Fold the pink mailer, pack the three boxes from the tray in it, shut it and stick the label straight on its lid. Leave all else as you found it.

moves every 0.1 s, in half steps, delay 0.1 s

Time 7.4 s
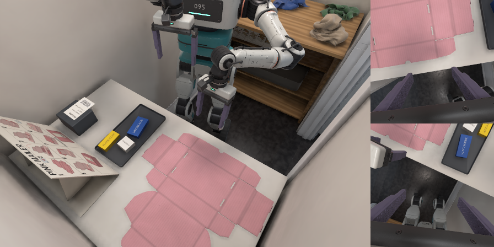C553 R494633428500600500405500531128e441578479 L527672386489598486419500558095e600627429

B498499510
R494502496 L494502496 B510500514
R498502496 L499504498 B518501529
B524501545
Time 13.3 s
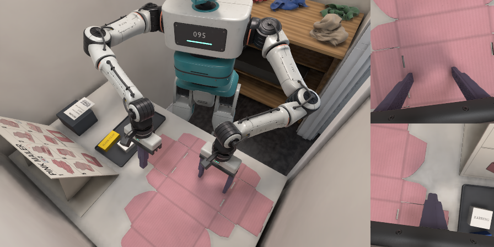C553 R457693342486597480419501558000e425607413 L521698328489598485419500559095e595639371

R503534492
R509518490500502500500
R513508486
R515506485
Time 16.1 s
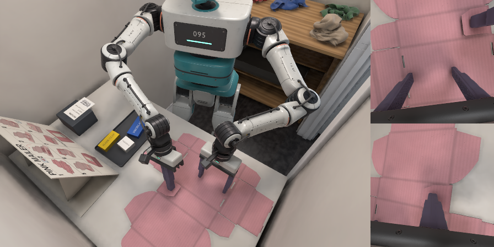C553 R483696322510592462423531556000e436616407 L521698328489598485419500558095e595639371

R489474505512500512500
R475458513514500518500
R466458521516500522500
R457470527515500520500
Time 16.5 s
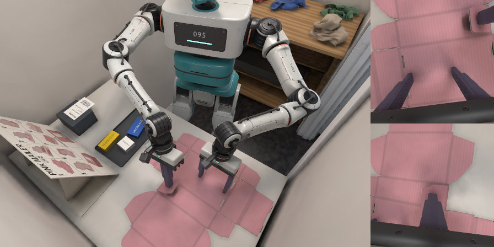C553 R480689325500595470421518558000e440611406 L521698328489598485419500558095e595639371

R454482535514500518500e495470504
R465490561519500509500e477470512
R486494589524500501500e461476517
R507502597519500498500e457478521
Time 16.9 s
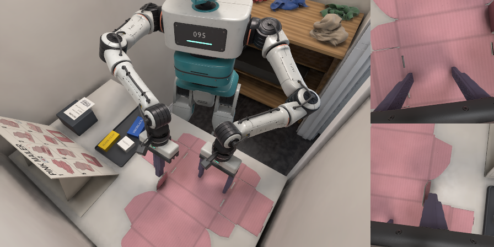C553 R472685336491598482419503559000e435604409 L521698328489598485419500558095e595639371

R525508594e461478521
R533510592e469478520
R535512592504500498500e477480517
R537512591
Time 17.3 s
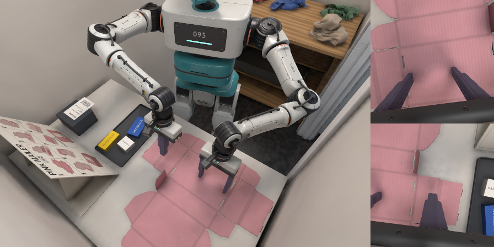C553 R477685358491599487419500559000e427599414 L521698328489598485419500558095e595639371

R537512591
R537512591
R534512585e502486504
R519508550
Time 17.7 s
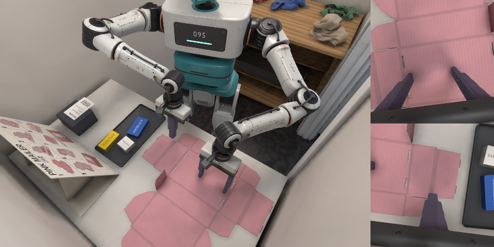C553 R485687379492599488419501559000e426596415 L521698328489598485419500558095e595639371

R506504515
hold
hold
R498536494
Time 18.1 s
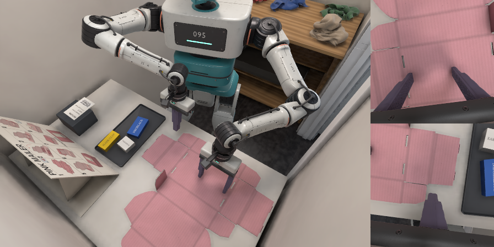C553 R487688383492599488419500559000e426596416 L521698328489598485419500558095e595639371

R497566493
R498558494
R501534493
R511516489
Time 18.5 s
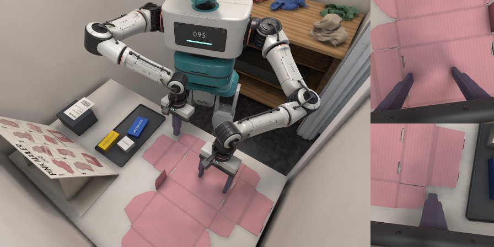C553 R487698383492599489419500559000e427602413 L521698328489598485419500558095e595639371

R515506485
R513506486
R511502489
R507496491
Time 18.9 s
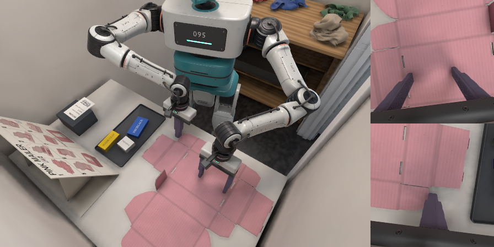C553 R488699382491599489419499559000e429603412 L521698328489598485419500558095e595639371

R507486491e503484503
R511472489
R513466486
R517464484
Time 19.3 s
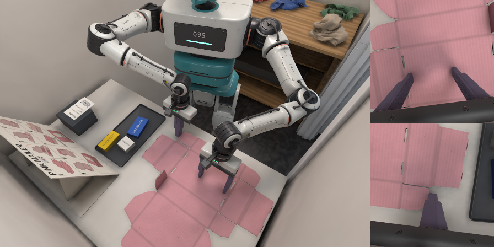C553 R489695381491599490419499559000e430599412 L521698328489598485419500559095e595639371

R520464481
R525468476
R530472474
R537480469497498497500
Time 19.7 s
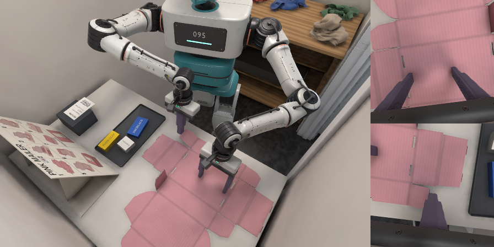C553 R492687379491599490419499559000e433597412 L521698328489598485419500559095e595639371

R542490465495500493500
R543502464493500490500
R547508462490500487500
R547518462488500483500e510512493
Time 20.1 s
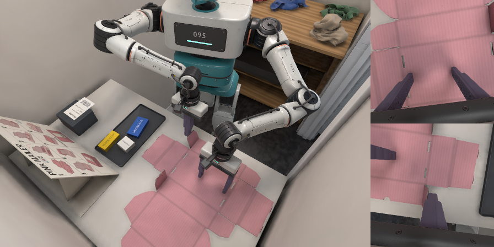C553 R502685372496599485419506558000e438599409 L521698328489598485419500559095e595639371

R543526464488500481500
R537532469488500481500
R530538474488500483500
R522540480490500487500
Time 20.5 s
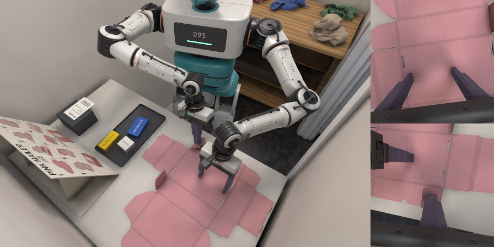C553 R511690365509597476421521557000e438604408 L521698328489598485419500559095e595639371

R515538485493500488500
R509532490494500492500
R504524494498500494500
R502518495
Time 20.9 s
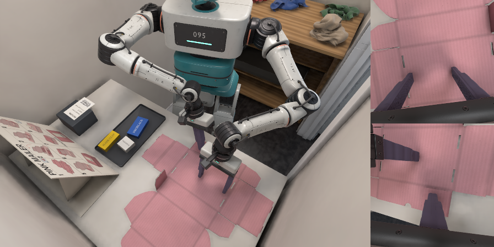C553 R513696363516594471423531556000e436608408 L521698328489598485419500559095e595639371

R500516496
R496496500505500507500
R487472506510500513500 L498528501
R475458513512500519500e514460503 L499506503
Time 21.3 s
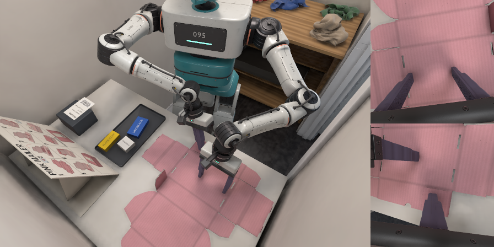C553 R513695364514595473422527557000e438606408 L521698328489598485419500559095e595639371

R466456521516500522500e515456504 L501482502502500499460
R458466529516500522500e509466505 L500468500500500500460
R453476529512500519540e499474507 L499464498498500501460
R445486493511500515540 L498472501
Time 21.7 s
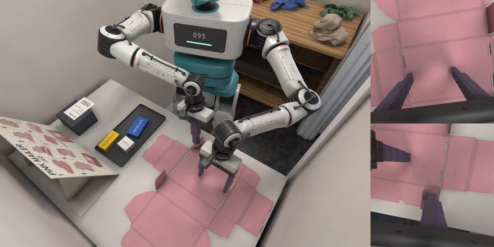C553 R505686369499599483419509558000e439598409 L521694328490598486419500559094e595637370

R445490452507500512540 L503476492500500500460
R463502424504500509540 L520484455496502495460
R487518414499500507540 L541490417491500493460
R506534417498500505540 L550494398488500492460e491476493
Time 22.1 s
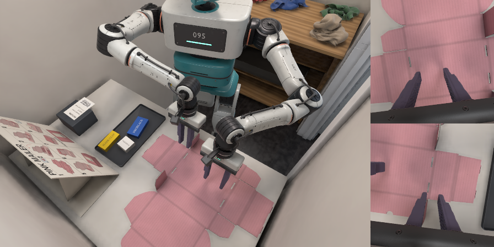C553 R495685358491599488419500559049e443602407 L524689321492598483420503559055e594634370

R516546426498500505540 L550492394485500491460
R518552446497500503540 L548492394485500491466
R515552470499500503531 L546494398485500491500
R509546485 L529498400488500492500
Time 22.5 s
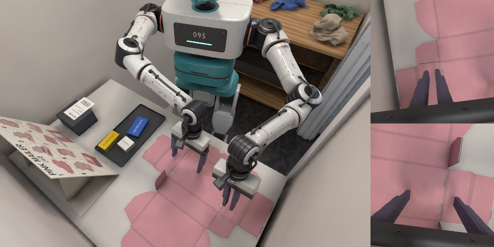C553 R498695344488599488419497559126e455612404 L535687298498597475420513558015e589629368

R504540494e513516499 L512504406491500493500
R499538498e508512499 L503504436493500494500
Re512518497 L501506471
hold
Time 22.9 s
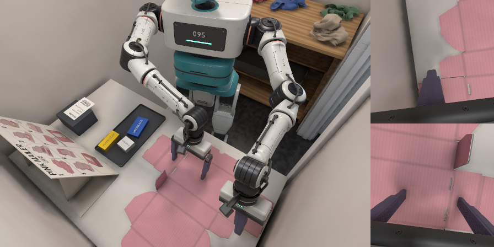C553 R499698343490599486419500559126e455612404 L538687283502595469421520558000e576626367

L498506494498500501500
hold
L499506494
hold
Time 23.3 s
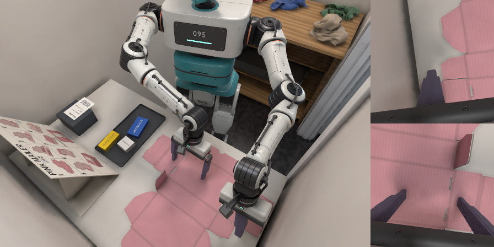C553 R499698343490599486419500559126e455613404 L538687282502595468421521557000e577627367

L500508496
L499532494499500498500
L499562492
L498562494
L498540496503502501500
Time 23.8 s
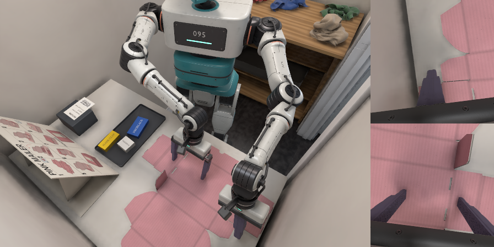C553 R499698343490599486419500559126e455613404 L538695282503595468421522557000e575631367

L492522501505502507500
L483512507509500511500
L487506506508500509500
L494504501504500505500
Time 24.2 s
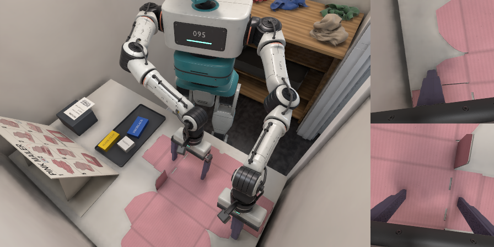C553 R499698343490599486419500559126e455613404 L536698283497596471420515558000e574632367

L495496498
L494488501
L492478501
L490474502504500505500
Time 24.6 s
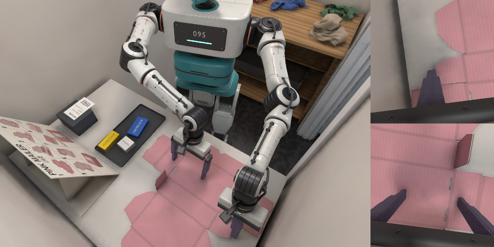C553 R499698343490599486419500559126e455613403 L536696283497596472420514558000e575630367

L485470506508500508500
L482470508508502509500
L477472512510502513500
L473476514511500515500
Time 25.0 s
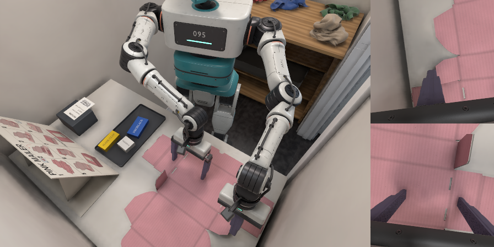C553 R499698343490599486419500559126e455613404 L533688285491597476420508559000e575627367

L467482519509500511500
L460490524508500508500
L453504529508500509500
L452512529510500513500
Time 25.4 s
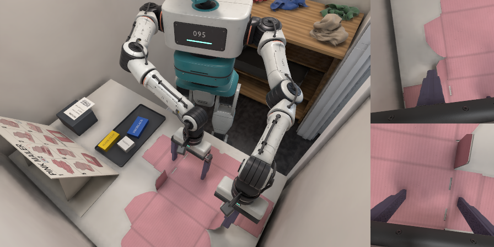C553 R499698343490599486419500559126e455613404 L526683290484597481419498559000e575627367

L456520530513500516500e505510502
L455526528514502518500
L462534523512502519500
L465540519512500517500
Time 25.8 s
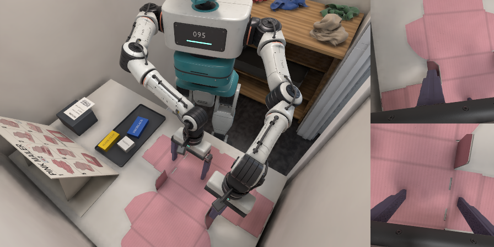C553 R499698343490599486419500559126e455613404 L516687298472596490421483558000e575631367

L475544513512500512500
L482542508509500511500
L491536504507500510500
L497528499505500507500
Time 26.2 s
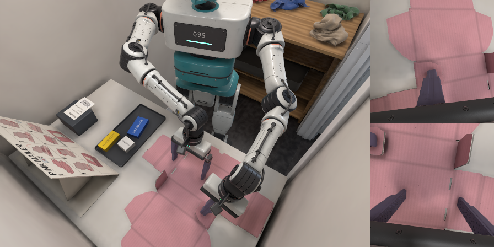C553 R499698343490599486419500559126e455613404 L511695301463593496423471557000e574635368

L498520496
hold
L504500494498500494500
L512476488493500488500
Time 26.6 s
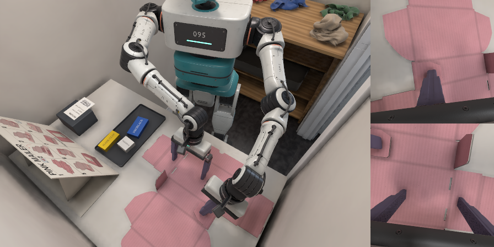C553 R499698343490599486419500559126e455613404 L511696301461592497423469556000e574635368

L524458479488500481500
L533456471487500480500
L540470466487500480500
L548482464487500480500
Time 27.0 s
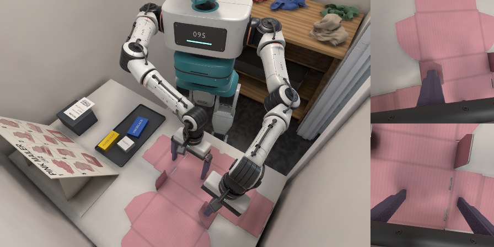C553 R499698343490599486419500559126e455613404 L517687297474596489420485559000e575629367

L568492480495500478500
L588494503505500476500
L595502529506500478500e572496506
L588508547499500483500
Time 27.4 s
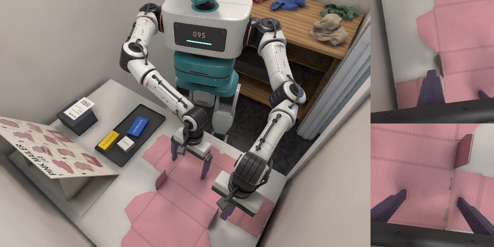C553 R499698343490599486419500559126e455613404 L533684296490599486419500559000e584627367

L583514556496500486500
L580516559494500487500
L578516560494500487500
L578514560493500490500
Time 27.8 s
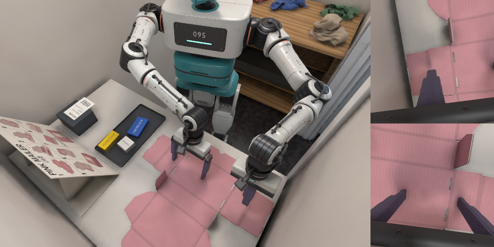C553 R499698343490599486419500559126e455613404 L551686309501598481420512559000e607631373

L578512560493500490500
L575512557495500489500
L551510537499500492500
L518508512
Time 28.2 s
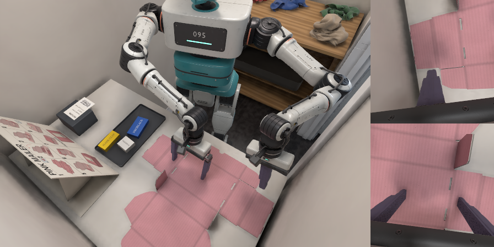C553 R499698343490599486419500559126e455613404 L567687322509596475421522558000e623631383

hold
hold
hold
hold
